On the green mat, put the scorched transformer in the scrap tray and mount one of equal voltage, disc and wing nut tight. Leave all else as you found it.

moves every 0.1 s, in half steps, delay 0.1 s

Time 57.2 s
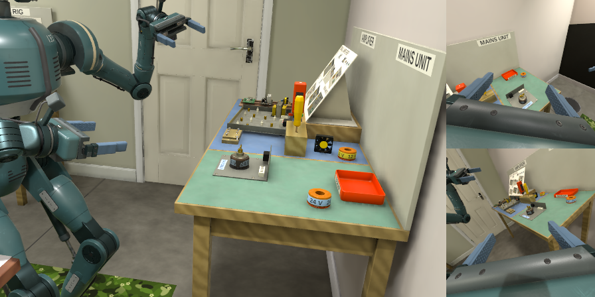C520 R442570455563517575574514434110e336583407 L477524562570524432429533438110e423577630

hold
B501501500
B503502502
B505503503
B506503503
B505502502
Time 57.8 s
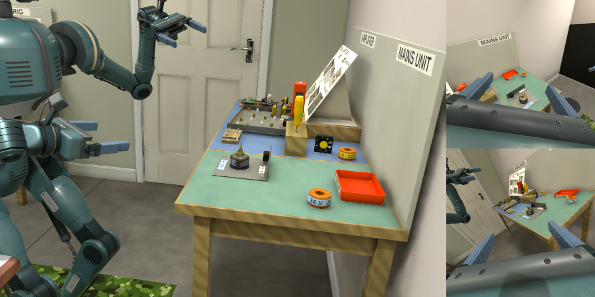C520 R444570456563517576574514435110e338583407 L479524563570524433429533438110e424577630

hold
hold
hold
hold
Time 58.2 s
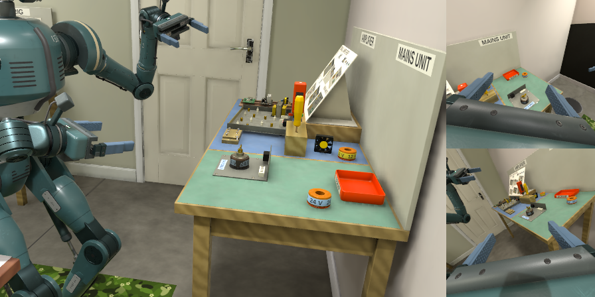C520 R445570456563517576575514435110e340583407 L480524563570524433429533438110e425577631

hold
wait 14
R500500500500500500460 L500502498502500500460
R498498498496504504460 L501510482506502504460
R496494496493508510460 L502520462512506507460
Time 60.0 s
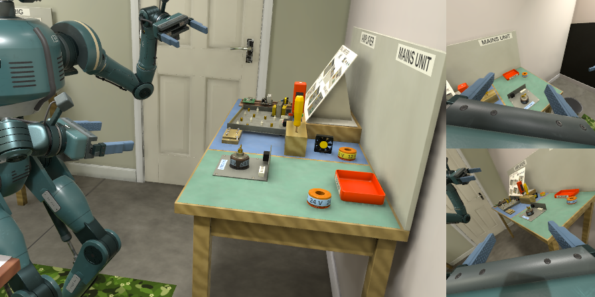C520 R445570456563518576574514435106e340583407 L480525563570525433429534438101e425577631

R492492492489514517460 L498536440521510513460
R489492491487518521460 L496548426527512514460
R487492491485518523460 L494550428529512516460e527406520
R489492491487516521466 L492546436527510514462e545440489
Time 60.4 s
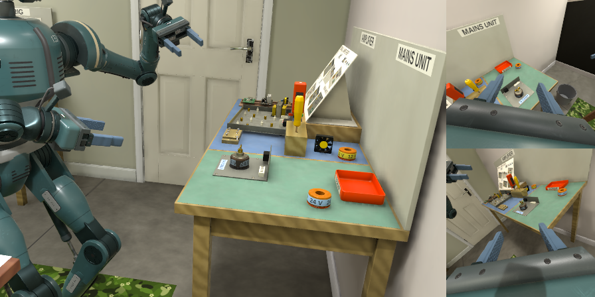C520 R443569455567532567565517426070e337575402 L479533549562542434422536449065e428565636

R489494491487516521500 L488544439525510515500e565482454
R487496489485518523500 L482550431527514516500e580506423
R485498487483520525500 L477556425531514518500
R485500487483520525500 L471560424533514518500
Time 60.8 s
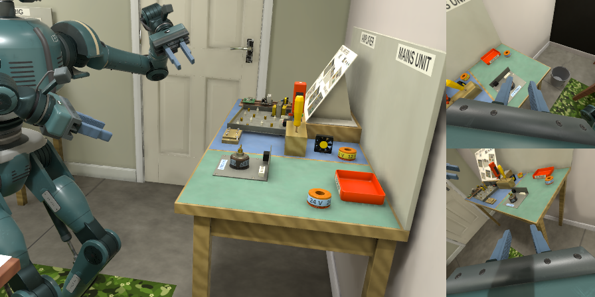C520 R441567453568550553552518416040e337565398 L477543535551561439414535464032e440558628

R483500487485520525500 L468560428533514518500
R483500489485520525500 L464560432531514518500
R483502487483520525500 L460560434531514518500e541484419
R483506487484520527500 L454562435531514518500e536462432
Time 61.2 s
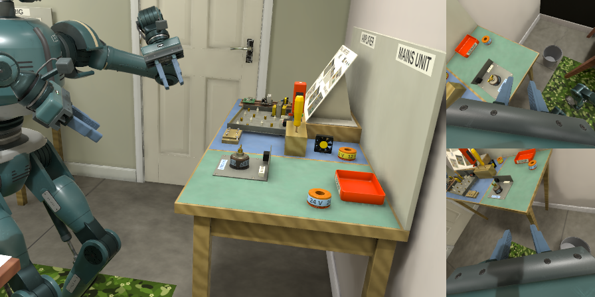C520 R437567450564568536536516408040e341561396 L469556520535580452406530481032e454558607

R483506487484522527500 L448562439533514518500e532458432
R481506487483520525500 L444562441533514518500e528460430
R481508487483520525500 L440562443531514518500e521458425
R481512487483520525500 L437562446531514518500e515470415
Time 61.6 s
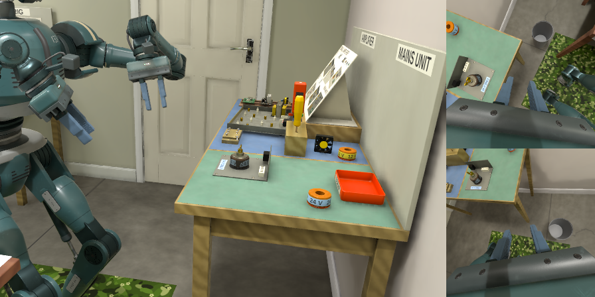C520 R433569447553583518519509402040e351558396 L458569507520593471402520497032e461550592

R483510489485518523500 L435562448531514518500e508478407
R485508491489514517500 L431564450531514518500e502486406
R492504494493508510500 L433556456527512516500e497484412
R496502498496504506500 L448540469521510513500e494486434
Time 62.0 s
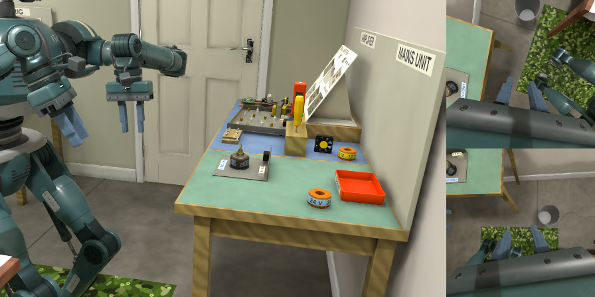C520 R430571445542591503506501400040e359556397 L444583496505600492401506510032e463545572

L467524482512506507500e496490460
R500500500500500500500 L484512493e497502482
Le500502498
hold
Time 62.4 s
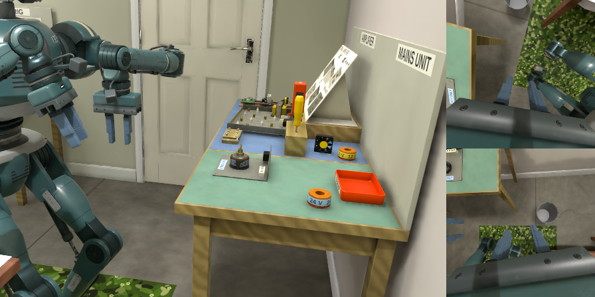C520 R430571444541591502505500400040e360556397 L438587492500600500401500514032e462543562

hold
B502501501
B508504503
B517509508
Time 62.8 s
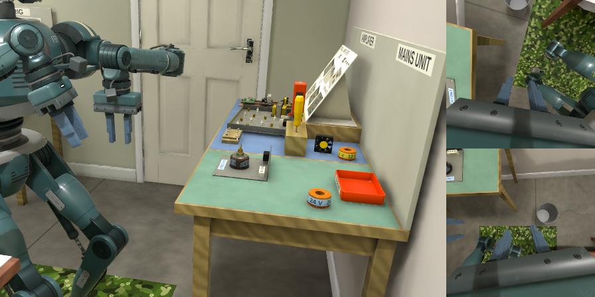C520 R430570445541591502505500400040e361556397 L438587492501600500401501514032e463543563

B527516513
L504502500500500502500 B537521517
B545526521
B551529524
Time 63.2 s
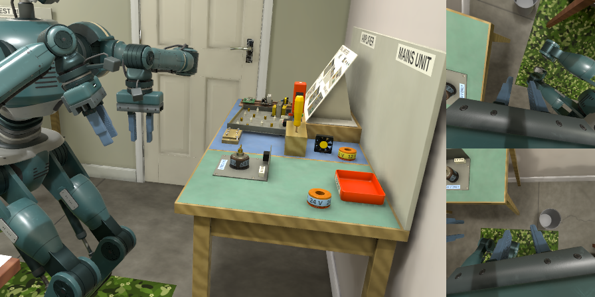C520 R448570450541591504509500400040e377556399 L454587498500600500400500510032e473543568

B555532526
B557533526
B558533527
B556532526
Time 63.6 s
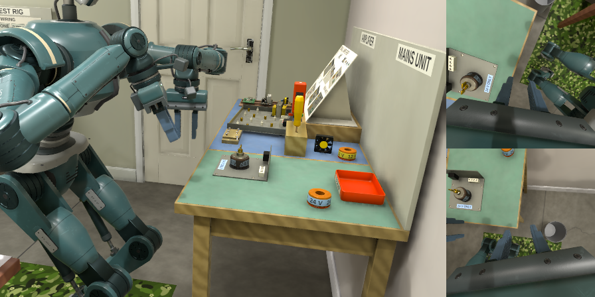C520 R481571461540591507517500401040e413556405 L483587509500600500400500502032e496543580

B553530525
B547527522
B540523519
B532518515
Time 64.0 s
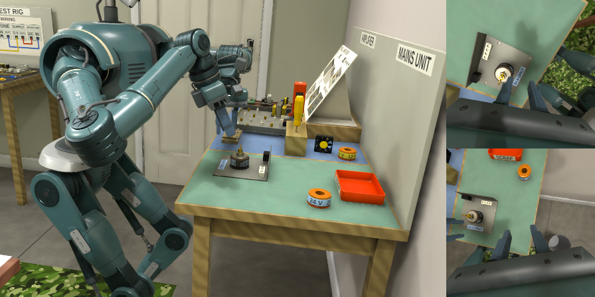C520 R511571474539591510524500403040e448556413 L510587522500600500400500495032e518543595

B523513511
B513507506
hold
hold
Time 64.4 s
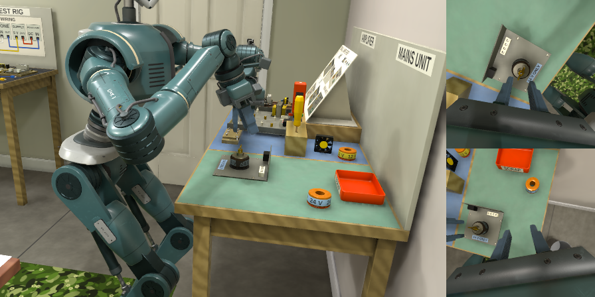C520 R522571480539591511527500404040e464556418 L520587528500600500400500492032e528543602

hold
hold
hold
hold
L500514500500498500500
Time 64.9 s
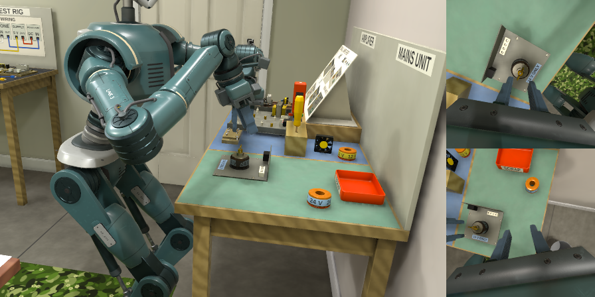C520 R522571480539591511527500404040e464556418 L519587528500600500400500492032e528543602

L500528502500496500500
L500546502500492500500
L500556502500490500500
L500554502
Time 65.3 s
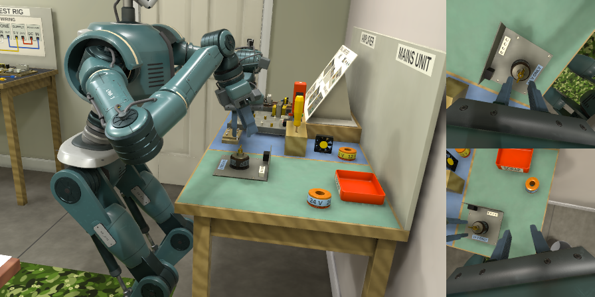C520 R522571480539591511527500404040e464556418 L519593528500600500401500489032e528546602

L500542502
L500528502500498498500
L500518500500498498475
L500508500500500500500
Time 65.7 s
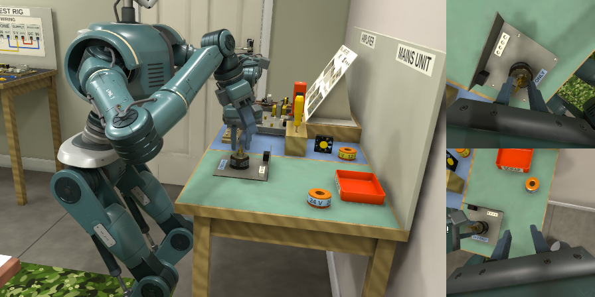C520 R522571480539591511527500404040e464556418 L519602528500600500401500486032e527551603

L502504500
hold
L500502500
hold
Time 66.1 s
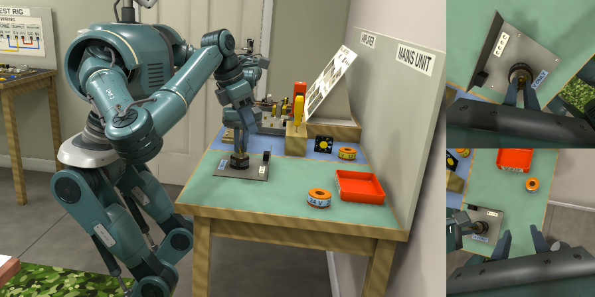C520 R522571480539591511527500404040e464556418 L519603528500600500401500486013e527551603

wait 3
L500500500500480500500
L500500500500456500500
L500500500498426500500
L500500500498404500500
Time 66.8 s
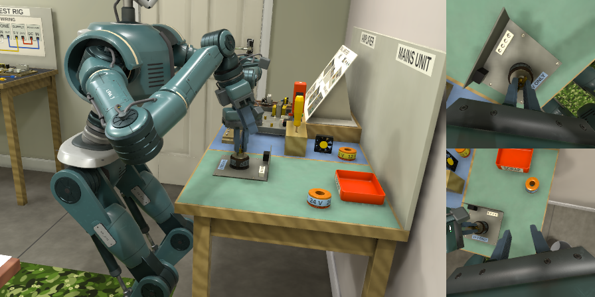C520 R522571480539591511527500404040e464556418 L519603528500600500404500472013e527552603

L500500500500392500500
L500500500500388500500
L500500500500388500500
L500500500500394500500
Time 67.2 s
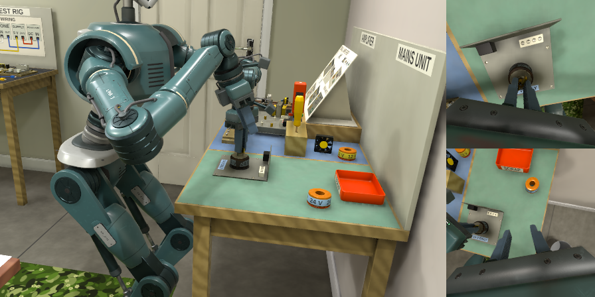C520 R522571480539591511527500404040e464556418 L519603528500600500449500414013e526554603

L500500500500420500500
L500500500500450500500
L500500500500474500500
hold
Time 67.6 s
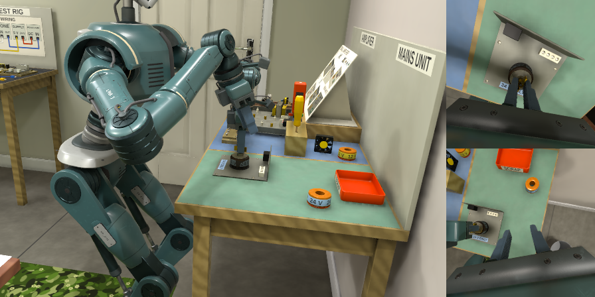C520 R522571480539591511527500404040e464556418 L519603528500600500507500400013e526556602

hold
L500500500500500500525
hold
hold
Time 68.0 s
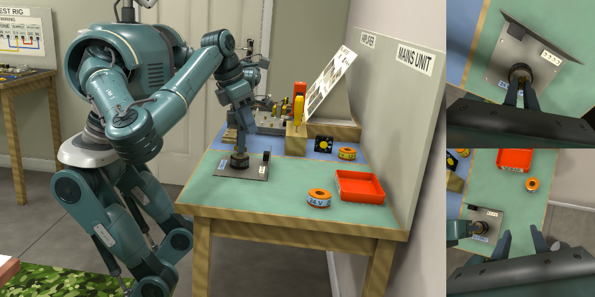C520 R522571480539591511527500404040e464556418 L519603528500600500511500401015e526557602

hold
hold
hold
L500498498
L502490492
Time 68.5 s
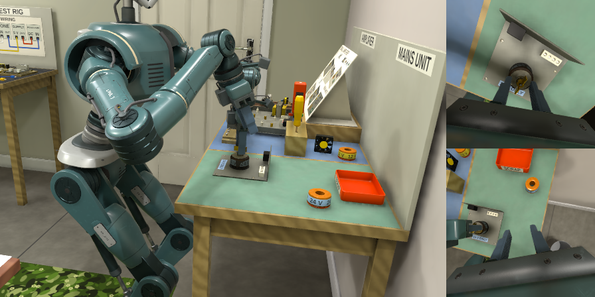C520 R522571480539591511527500404040e464556418 L519603528500600500511501401038e526557602

L499482486500502500500
L485486485500512500500
L471496486500522500500
L471502480500526500500
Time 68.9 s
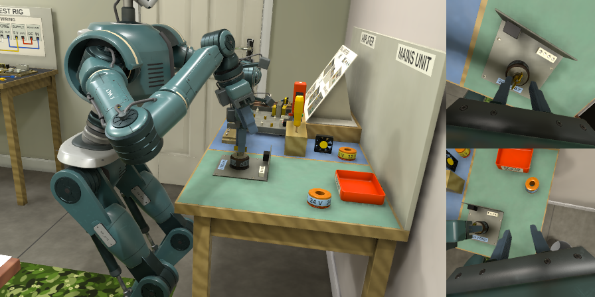C520 R522571479539591511527500404040e464556418 L518601526500600500507500400038e526555600

L480500473500528500500
L498500470500528500500
L510500471498526500500
L525500480498526500500
